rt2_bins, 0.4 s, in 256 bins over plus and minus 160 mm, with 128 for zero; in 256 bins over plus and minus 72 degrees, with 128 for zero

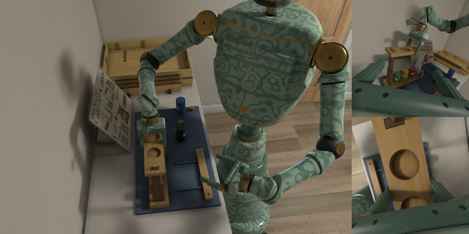R 443 -260 269, 19 16 -97, 63 -78 0, 80. L 455 20 330, 0 -99 -11, -100 0 -1, 110. Base. Camera 1071 305 1250, -58 -41 -70, -55 84 -3

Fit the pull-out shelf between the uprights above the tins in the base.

0 128 128 82 129 128 128 94 128 128 128 128 128 128 0 128 128 128
